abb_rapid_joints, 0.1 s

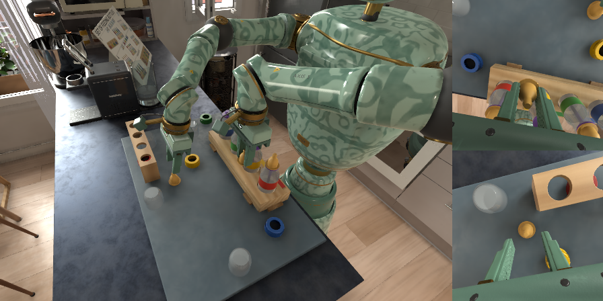R joints 103 6 -109 60 -108 85 -151, 609 -42 88, 18 -1 -98, 0 -100 1, 42. L joints 121 23 -112 102 136 -89 98, 453 79 156, 1 1 -100, 0 -100 -1, 25. Torso joints 348. Base. Camera 696 418 572, -35 -63 -69, -89 46 3
T_ROB_R: MoveAbsJ [103.4,5.6,-109.1,59.9,-108.1,85.2,-150.8], vmax, fine, tool0;
T_ROB_R: g_MoveTo 41.9;
T_ROB_L: MoveAbsJ [120.7,22.5,-111.7,101.6,135.6,-89.1,98.3], vmax, fine, tool0;
T_ROB_L: g_MoveTo 24.7;
Set_torso [348.1];
Set_base [0.0,0.0,0.0];

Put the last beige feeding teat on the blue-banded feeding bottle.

T_ROB_R: MoveAbsJ [102.5,4.8,-109.2,58.0,-108.3,84.3,-151.3], vmax, fine, tool0;
T_ROB_L: MoveAbsJ [125.5,19.4,-109.9,105.9,140.5,-88.9,104.2], vmax, fine, tool0;
T_ROB_L: g_MoveTo 12.8;
Set_base [0.0,0.1,0.0];
